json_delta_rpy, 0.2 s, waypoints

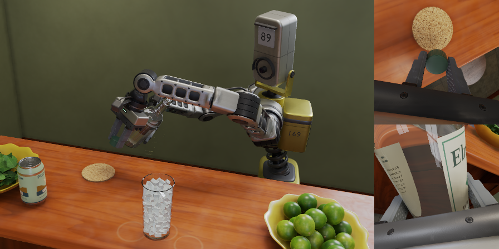R 517 246 1127, 12 96 -27, 81 6 59, 79. L 495 512 1239, 39 13 -91, 79 -56 26, 32. Camera 107 1495 1816, 16 -88 -44, -98 -20 6

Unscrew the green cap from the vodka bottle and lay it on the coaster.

{"right": {"position": {"x": -0.7, "y": -0.8, "z": 2.6}, "rotation": {"roll": 0.2, "pitch": 0.2, "yaw": 0.0}, "grip": 0.63}, "left": {"position": {"x": 20.3, "y": 24.7, "z": -21.1}, "rotation": {"roll": 7.0, "pitch": 3.6, "yaw": -8.7}, "grip": 0.00}}
